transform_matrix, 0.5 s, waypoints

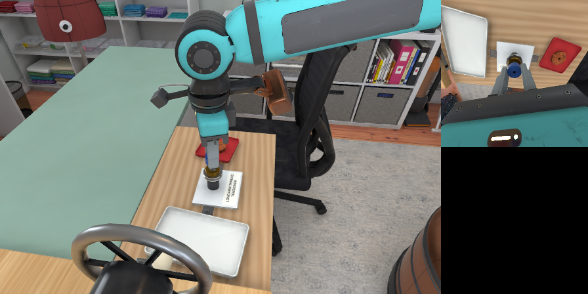R 825 408 847, 0 0 -100, 65 -76 0, 27. Camera 587 770 1242, 39 -65 -65, -87 -50 -2
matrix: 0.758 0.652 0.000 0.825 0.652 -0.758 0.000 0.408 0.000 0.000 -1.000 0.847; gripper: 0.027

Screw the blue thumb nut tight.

matrix: 0.767 0.642 -0.002 0.825 0.642 -0.767 -0.001 0.408 -0.002 0.000 -1.000 0.847; gripper: 0.038
